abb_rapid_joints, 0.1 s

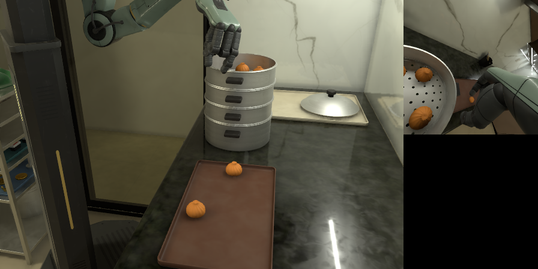R joints 45 -3 130 -33 -102 23, 270 -345 1081, -23 0 -97, 5 -100 -1, 30, tips 20 22 149, 20 90 150, 8 52 90, -13 48 80. Torso joints 830. Base. Camera -247 -1131 1336, 46 77 -44, 86 -52 0
MoveAbsJ [45.4,-3.1,129.9,-33.2,-102.1,22.8], vmax, fine, tool0;
g_MoveTo 29.7;
Set_thumb [19.9,22.2,148.8];
Set_index [19.6,89.8,149.8];
Set_middle [7.9,52.3,89.5];
Set_ring [-13.3,48.5,79.6];
Set_torso [830.0];
Set_base [0.0,0.0,0.0];

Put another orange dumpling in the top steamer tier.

MoveAbsJ [53.0,-4.1,125.9,-30.4,-94.6,21.3], vmax, fine, tool0;
g_MoveTo 29.6;
Set_thumb [20.0,21.6,148.8];
Set_index [19.3,90.4,150.3];
Set_middle [7.8,52.4,89.7];
Set_ring [-13.2,48.5,79.1];
Set_base [0.0,0.1,0.0];
